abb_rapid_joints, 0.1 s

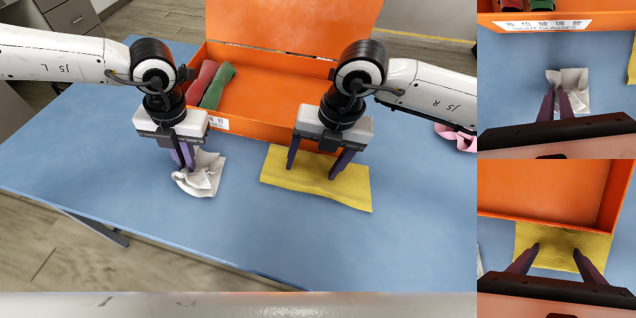R joints 73 42 -79 109 -101 94 82, 424 -170 19, 0 0 -100, -29 -96 0, 88. L joints 100 31 -112 104 -85 71 61, 436 123 16, 0 0 -100, -17 -99 0, 12. Torso joints 302. Base. Head 0 55. Camera 142 0 460, 57 0 -82, 0 -100 0
T_ROB_R: MoveAbsJ [73.3,42.4,-78.8,109.5,-101.5,93.7,82.5], vmax, fine, tool0;
T_ROB_R: g_MoveTo 88.5;
T_ROB_L: MoveAbsJ [100.2,31.1,-112.4,104.1,-85.5,71.3,61.0], vmax, fine, tool0;
T_ROB_L: g_MoveTo 11.6;
Set_torso [302.2];
Set_base [0.0,0.0,0.0];
Set_head [0.0,54.9];

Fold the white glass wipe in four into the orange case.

T_ROB_R: MoveAbsJ [73.9,43.0,-78.3,110.1,-100.6,94.4,82.4], vmax, fine, tool0;
T_ROB_L: MoveAbsJ [99.9,31.0,-112.7,104.1,-85.8,70.9,61.0], vmax, fine, tool0;
T_ROB_L: g_MoveTo 5.6;
